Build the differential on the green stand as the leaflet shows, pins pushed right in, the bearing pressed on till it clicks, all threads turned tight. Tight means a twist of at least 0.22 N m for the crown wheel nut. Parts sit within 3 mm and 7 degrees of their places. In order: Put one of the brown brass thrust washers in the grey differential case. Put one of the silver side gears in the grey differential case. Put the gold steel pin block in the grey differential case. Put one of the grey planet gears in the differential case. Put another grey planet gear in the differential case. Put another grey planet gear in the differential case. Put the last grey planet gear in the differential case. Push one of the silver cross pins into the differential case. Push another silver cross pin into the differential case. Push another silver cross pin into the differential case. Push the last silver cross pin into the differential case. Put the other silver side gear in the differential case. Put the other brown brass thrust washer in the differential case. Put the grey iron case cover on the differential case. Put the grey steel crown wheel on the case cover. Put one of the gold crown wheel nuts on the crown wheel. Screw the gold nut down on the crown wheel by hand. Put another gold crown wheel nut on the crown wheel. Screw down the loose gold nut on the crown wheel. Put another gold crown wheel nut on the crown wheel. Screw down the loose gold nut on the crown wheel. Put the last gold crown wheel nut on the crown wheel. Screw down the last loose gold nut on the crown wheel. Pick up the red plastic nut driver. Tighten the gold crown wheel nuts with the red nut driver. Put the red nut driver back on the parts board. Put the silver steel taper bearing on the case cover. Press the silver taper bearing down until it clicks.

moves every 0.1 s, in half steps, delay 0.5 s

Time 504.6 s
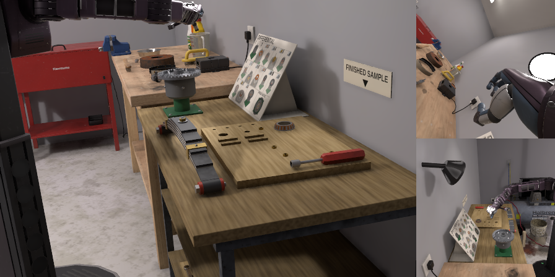C518 R488547755530571564496434575021t514516590i513563592m505536562r491534556l482533550e459520645

R527544394463508520500
R513536403470502521500
R501526415477498522500e500492467
R494520427482496522500e497488470
R489512441485494520500e498492477
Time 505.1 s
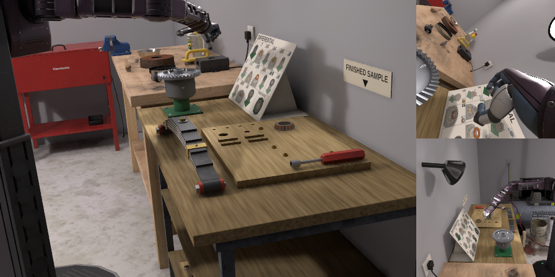C518 R502566728529592526518468593021t514516590i513563592m505536562r491534556l482533550e460518635

R487508451490492516500e500496482
R488504461494494514500e498498483
R489500472496494511500e498498487
R490500480497496508500
R493500490
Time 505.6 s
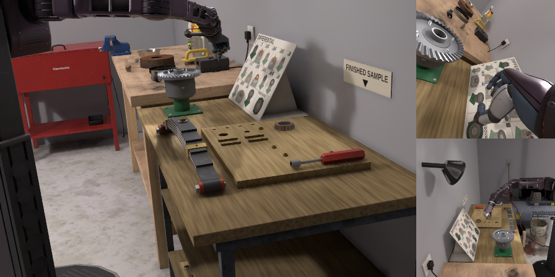C518 R504574705511599504522493597021t514516590i513563592m505536562r491534556l482533550e460516626

hold
hold
hold
R497498499
B500499500
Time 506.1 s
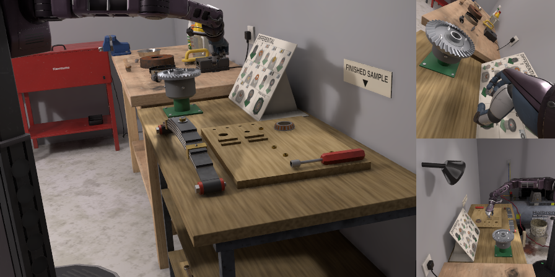C518 R502576697501600500517500599021t514516590i513563592m505536562r491534556l482533550e460515623

B503493495
B509482487
R502502499501500502500 B515469478
B519458471
B522451466
B523450466
B522453467
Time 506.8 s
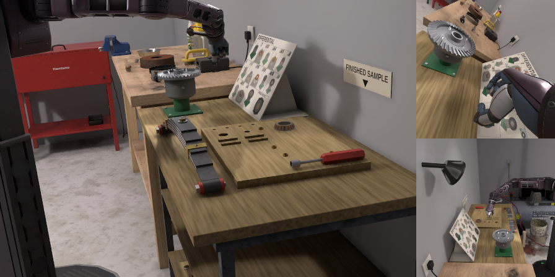C518 R503575695501600500518500598021t514516590i513563592m505536562r491534556l482533550e462515621

B518460472
B513471479
B507484489
R490494503
hold
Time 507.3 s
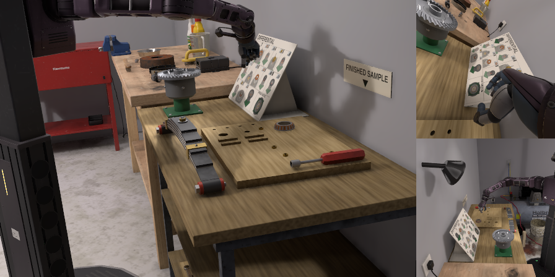C518 R533576670499600500528500596021t514516590i513563592m505536562r491534556l482533550e484515601

hold
hold
hold
hold
hold
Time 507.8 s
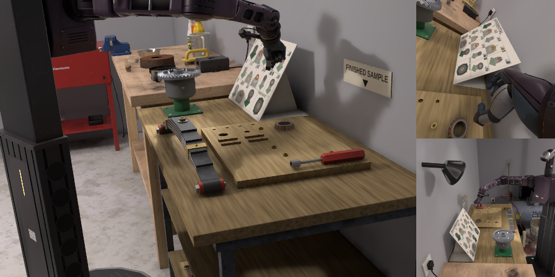C518 R545576658500600500533500594021t514516590i513563592m505536562r491534556l482533550e491515593

hold
R491514495500498500500t500505500i501495500
R487536486500496500500
R481562478500492500500t500502500i500499499
R474580475500488500500t500507498i501493497m500500499r500500499l501500499
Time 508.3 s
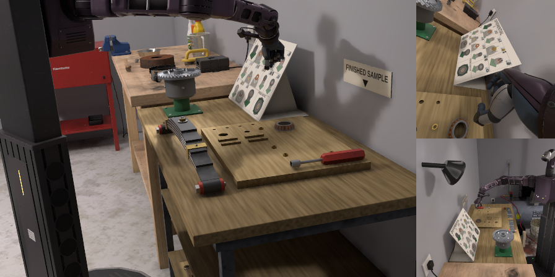C518 R545576658500600500533500594021t514516590i513563592m505536562r491534556l482533550e491515593

R469594468499486498500t500501500i500499500m500500501r501500500l501500500
R467596467499488498500t500504499i501492498m500500499r500500499l500500499
R469592468500488500500t500498501i499502501m500500501r500500501l500500501
R471586472500488500500
R479564479500492500500
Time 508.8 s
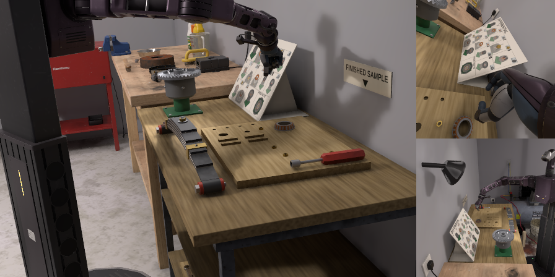C518 R543583656500600500530500595015t514520590i514559592m505536562r491534556l482533550e490518592

R485542487499494498500
R491518495i500501500
hold
hold
hold
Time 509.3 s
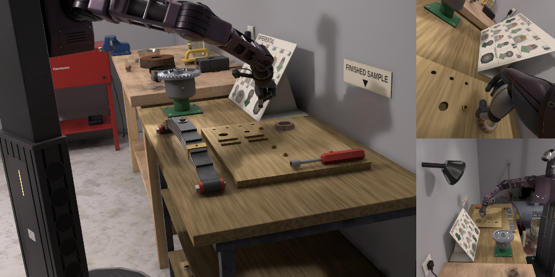C518 R535609647500600500518500598013t514521590i514557591m505536562r492534556l482533550e487531591

hold
hold
Re504496505
R499498503
R499498503
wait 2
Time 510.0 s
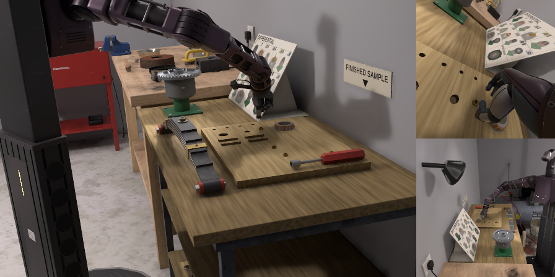C518 R534612646501600500517500599014t514521591i514558591m505536563r492534556l482533550e487532591

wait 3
R500516500501498502500
R504530498501496502500
R503536501500496500500
R503532501
R500526500500498500500
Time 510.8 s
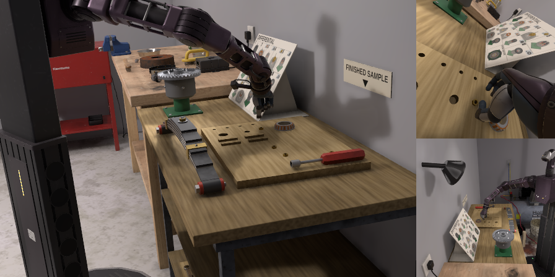C518 R534612646501600500517500599014t514521591i514558591m505536563r492534556l482533550e487532592

R497520499
R496518502
R498516501
hold
hold
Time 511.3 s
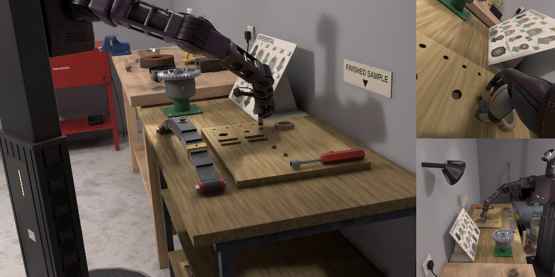C518 R535619646500600500515500599014t514521591i514558591m505536563r492534556l482533550e487538596

Rt500505500i500496501
hold
Rt501504500
R497504499t501502500i501496501
Ri501496501
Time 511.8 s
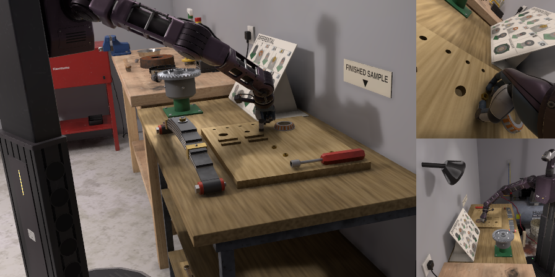C518 R535623646500600501514500599014t514521590i514558591m505536563r492534556l482533550e486542599

Rt500501501i500496501
Rt500497501i500496501
Ri500496501
Ri500496500
Ri501496500
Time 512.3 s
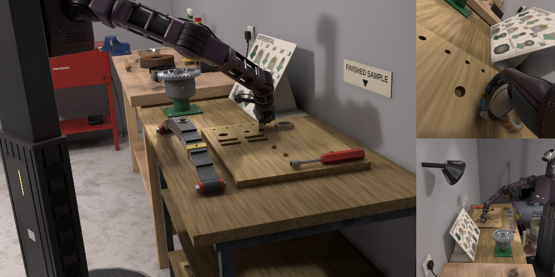C518 R535623646500600501514499599007t514525590i515553591m505536563r492534556l482533550e486542599

Rt500501500i500500501r500500499
Rt500504499i500498499m500500498r500500498l500500499
R496502497t500506498i500498498m500500497r500500497l501500498
R497496499
R497488499i501495499m500500497r500500497l501500498
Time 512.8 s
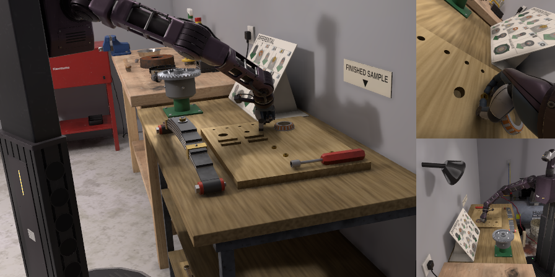C518 R535623647500600501514499599006t514524590i515548591m506536563r492534556l482533550e486542599

R498480501m500500497l501500498
R498476501
R498468501i501495497m500500497r500500498l500500498
R496460502
R490450511500494500500
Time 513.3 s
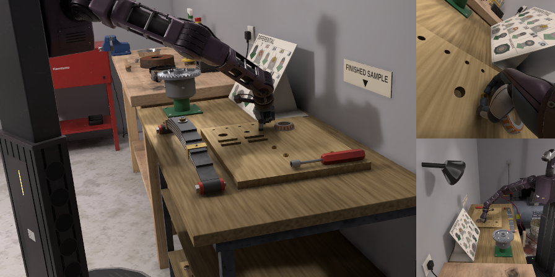C518 R535623646499600500514500599004t514526590i515548591m506536560r492534554l482533549e486541599

R480442523500488500500t501504499m500500498r500500498l500500498
R470426539500480500500
R463416551500474500500
R457408558500468500500m500501498r500501499l500501499
R455408559500468500500e512458507
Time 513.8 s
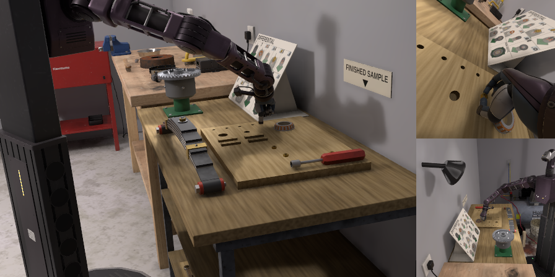C518 R535616646500600500514500599003t514526590i516548592m506537556r492533551l482533546e487535594

R458412556500470500500
R462420549500474500500
R472440538500480500500r500501499l500501499
R480460527501486502500
R489478514501492502500
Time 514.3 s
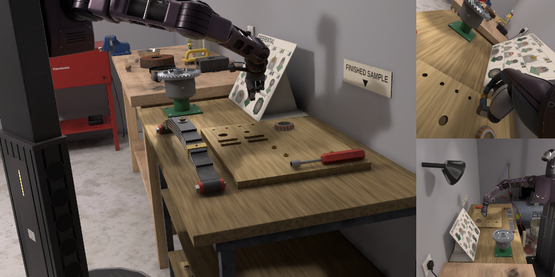C518 R527595658500600500492500600004t515526590i516548591m506537553r492534549l482533544e489524592

R494492505
Rr499501499l500501500
hold
hold
hold
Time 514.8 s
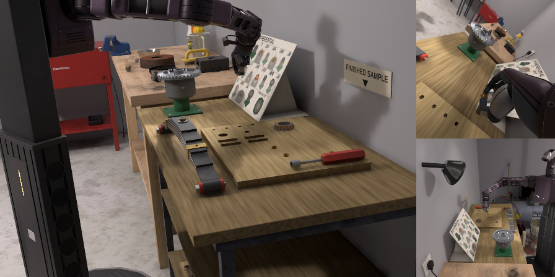C518 R520580667500600500474500597004t515526590i516548591m506538553r492535548l482534543e491519594

B502502504
B506507516
B513515534
B519522551
B523528562
B525531568
B525531568
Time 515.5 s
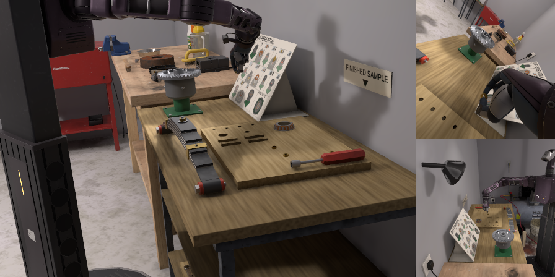C518 R519579669500600501472499596004t515526590i516548591m506538553r491536547l481535543e491519597

B523528563
B519523553
B514516537
B507508519
hold
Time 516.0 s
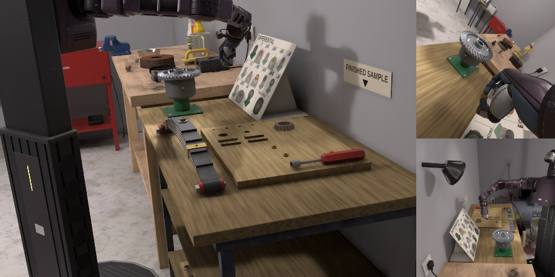C518 R507579714500600500454500589004t515526590i516548591m506538553r491536547l481535543e495519641

hold
hold
hold
hold
hold
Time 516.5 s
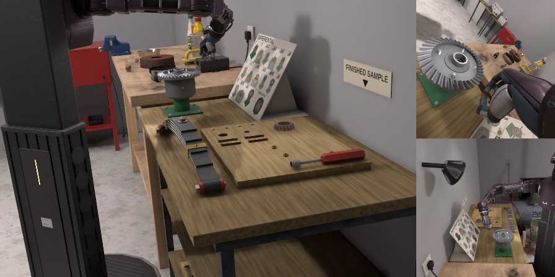C518 R494579744500600500442500581004t515526590i516548591m506538553r491536547l481535543e492519664

hold
hold
R484502508500492500500
R467506520500484500500
R446512535500472500500
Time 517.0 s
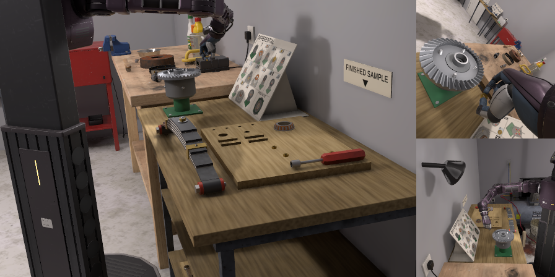C518 R494579743500600500442500581004t515526590i516548591m506538553r491536547l481535543e493519664

R433516545500464500500
R426516549500462500500
R431514546500464500500
R444512536500470500500
R462508523500480500500e489502536
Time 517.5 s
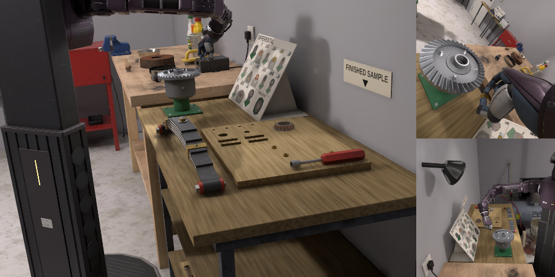C518 R490580745500600500436500577004t515526590i516548591m506538553r491536547l481535543e492521668

R480502510
hold
hold
hold
hold
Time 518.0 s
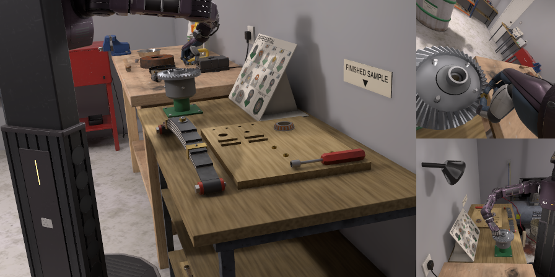C518 R475584756499600500417500556004t515526590i516548591m506538553r491536547l481535543e489525681

hold
hold
R492504488503500501500
R488508479504498505500
R489510481
R492510488504500503500
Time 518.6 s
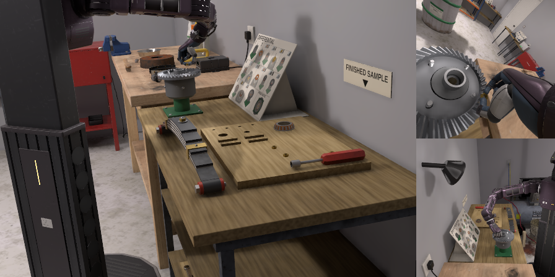C518 R473585757499600500415500553004t515526590i516548591m506538553r491536547l481535543e488524684

hold
R497502499500500500500
hold
hold
R497502499
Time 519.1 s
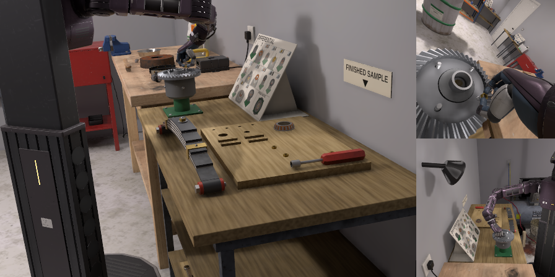C518 R472587754497600502415496552004t515526590i516548591m506538553r491536547l481535543e489526680

R497504499
R497504499
R497502499
R496502500
R496502500
R497502499
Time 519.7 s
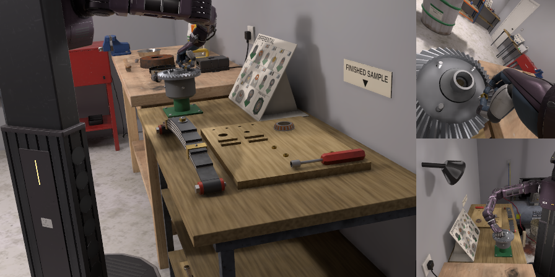C518 R472587754497600502415496552004t515526590i516548591m506538553r491536547l481535543e489526680

R497502499
R497502499
R497504499
hold
R499506498
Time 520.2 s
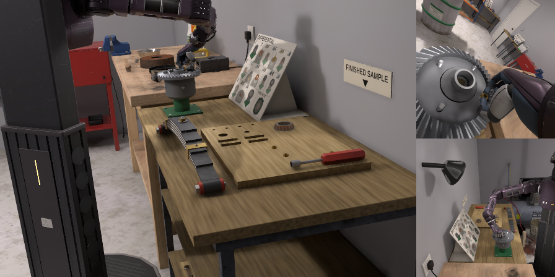C518 R471589754497600502415496552004t515526590i516548591m506538553r491536547l481535543e489527680

R499506498499500503500
hold
R498504501
hold
hold
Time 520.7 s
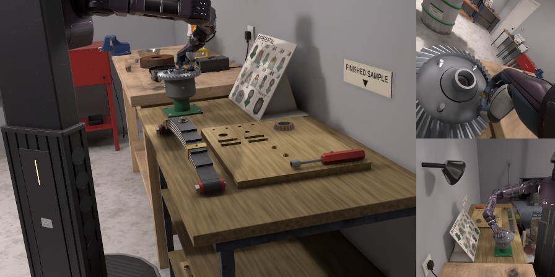C518 R471589754497600502415496552004t515526590i516548591m506538553r491536547l481535543e489527680

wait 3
Rt500503499i501496498
Rt500501500i500499500
Rt500498500i500502500
Rt500496500i500504500
Rt499494500i499508500m500500501r500500501l500500501
Rt498494500m500499505r500500503l501498502
Rt497494500r500499503l501498505
Rt496495501m500500505r500498506l500499503
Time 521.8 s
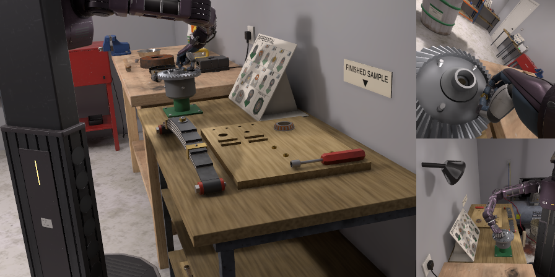C518 R471589754496600502415496552005t516525591i516548592m506538553r491536547l481535543e489527680

R503498501t495495501i499502500m500500505r500499503l501498503
R503484501t496497501i499501500m500500505r500499505l500499504
R503470501t497500500i500498499m500500503r500500502l501499503
R500464500t500505499i501495498m500500498r500500499l500501499
R497468499l501500498
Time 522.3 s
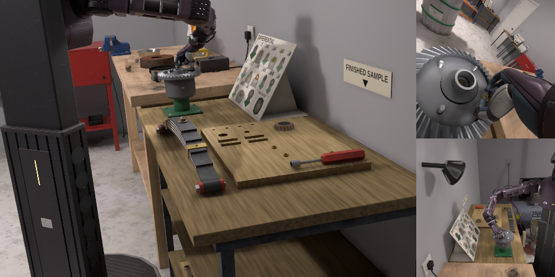C518 R471589754496600502415496552011t517522590i515555591m506537557r491535550l482534546e489527680

R497480499t501501500i500502501m500500501r500500501l500500501
Rt500499501i499504502r500500502l500500501
hold
Rr500500501l500500501
Rt501500500i500502501
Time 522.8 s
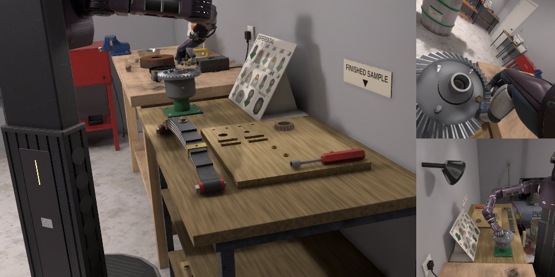C518 R471583754496600502415496552009t514523590i515552590m506537560r491534553l482533548e490524679

Rt515508502i499511505m499500508r500499503
Rt533523498i500532507m498514532r500502520l501499508
Rt539538488i504551497m497554542r497529543l496510528
Rt528548476i506549488m499583522r494573535l487543536
Rt503547471i507531486m500580493r493582511l481566517
Rt492532479i505513491r497560489l485559498
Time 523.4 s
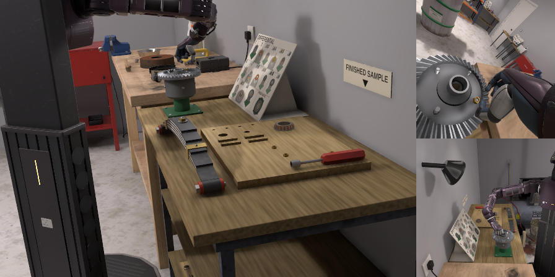C518 R472582754496600502415495552012t514522591i514556592m506537562r491534555l482533550e490524679

Rt493516488m501510493l495534486
Rt496502500i498490509m500490507r500507494l500511492
Rt497487508i493463521m499454517r501476512l503493504
Rt489474512i493437521m500423496r504434506l508459512
Rt479464506i496436510m502426469r506419476l514435492
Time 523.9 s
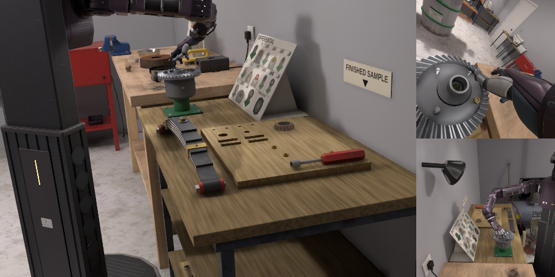C518 R472582754496600502415495552028t556577569i520615587m503619595r485605595l467580586e490524679

Rt474464497i499457501m502454461r505442460l513444470
Ri500482498r503478462
Rt488485495l506495481
Rt494494498i500499500m500499495r500500494l501500493
R496500502501500502500t497498499i501496499m500500496r500500497l501500496
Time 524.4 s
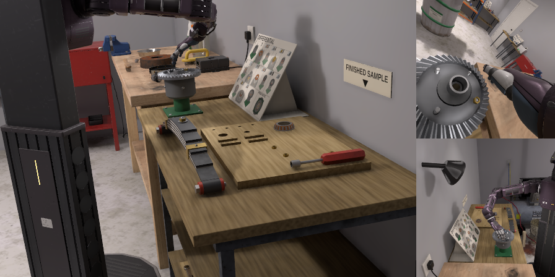C518 R472582754496600502415495552000t543570573i514574608m503564601r487574600l470577587e490524679

R500502509502502513500t498498500i501497499l500500497
R502502514501502524500r500500499
R505504515500502527500
R502504514500500522500
Ri500499500
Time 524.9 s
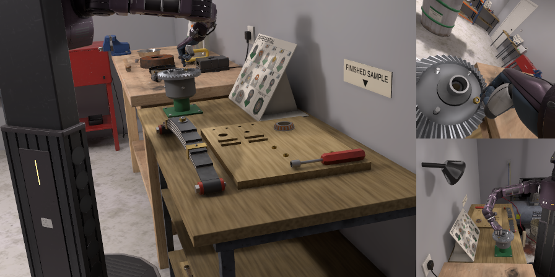C518 R472582754496600502415495552000t519539568i514544606m505536566r492534557l481533553e490524679

R498500501500500504500
R496498497
hold
hold
hold
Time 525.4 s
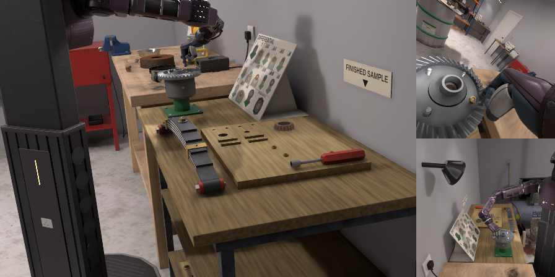C518 R472583757477597502418480553000t518537568i515541605m505536563r491534555l481533550e487529684

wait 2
R506500490
R514502482499500498500
R516504479
R514504482
R507512488e502498495
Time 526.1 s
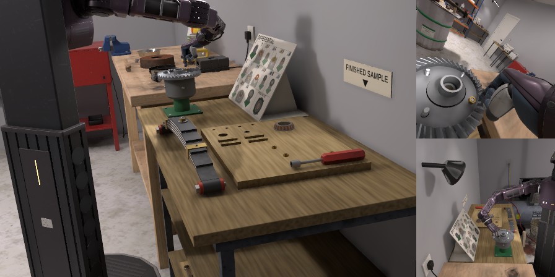C518 R472583757477597502418479553000t518537568i515540605m505536563r491534555l481533550e487529684

R497520490
R487516491
R479506488
R475498490i499502501
R474498497
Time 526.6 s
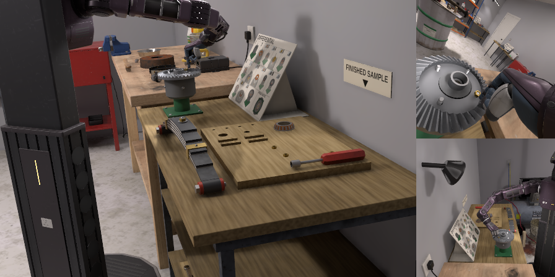C518 R476585753477597502418480553000t518537568i515540605m505536563r491534555l481533550e488529682

R476500509i499504501
R481498520i499504501
R491498527i499506502
R503496530i499506502
R511490523i499506502
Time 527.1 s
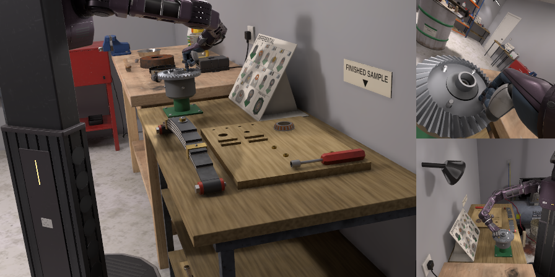C518 R472587751478597502418480553000t518536568i515535603m505536563r491534555l481533550e488530679

R514484511i499506502
R523482491
R530488479i499503501
R519506480i500499500
R501520488i501496499
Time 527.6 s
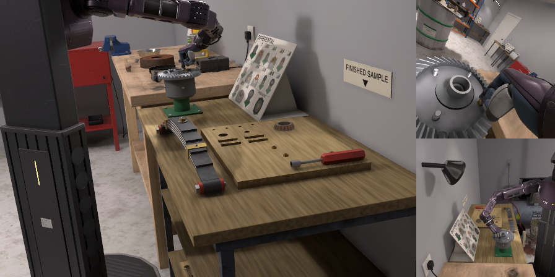C518 R470586756477597502418480553000t517536568i515540605m505536563r491534555l481533550e487530683

R489518490i500497499
R480518485i501497499
R475518485i500498499
R474516492e502498490
R474516501
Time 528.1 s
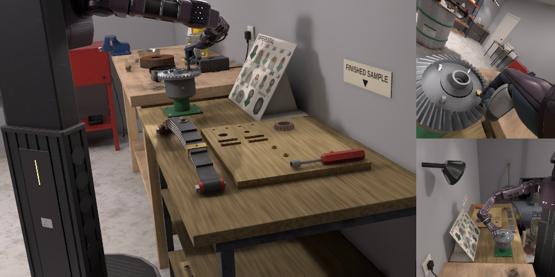C518 R476585753477597503418479553000t518537568i514544606m505536563r491534555l481533550e488530681

R475516508i500501500
R484516512
R493514517
R497506517i499507503
R502498513i499508503
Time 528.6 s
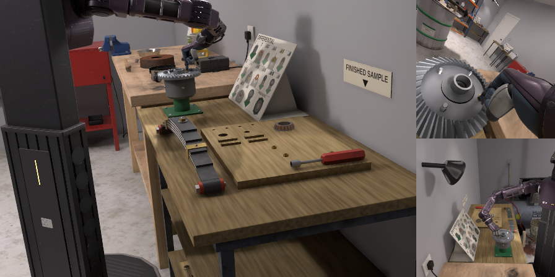C518 R473585753477597504418479553000t517536568i515536603m505536563r491534555l481533550e489529679

R519494498
R530494483i499505502
R521506479i499503501
R501518484i499502501
R488514488
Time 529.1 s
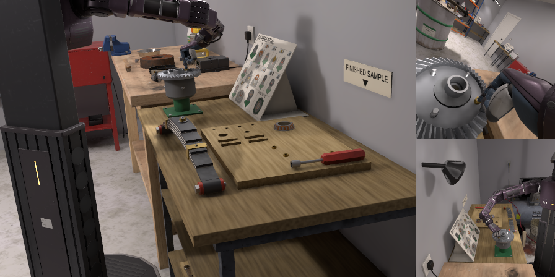C518 R471585755478597502418480553000t517536568i515537603m505536563r491534555l481533550e487529683

R480506490i500499500
R474500492i500501500
R472498498
R476498509
R484498519
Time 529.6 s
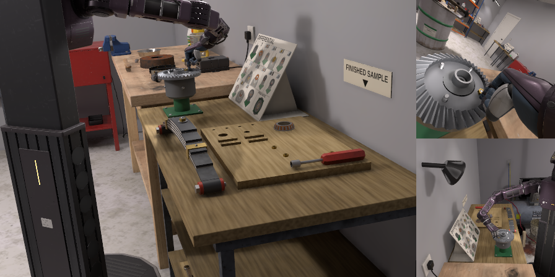C518 R475587752477597502418480553000t518537568i515539604m505536563r491534555l481533550e488530681

R494498525i499507503e494496520
R505496529i498508503
R511490523i499506502
R511484513i499502501
R521484492i500499500
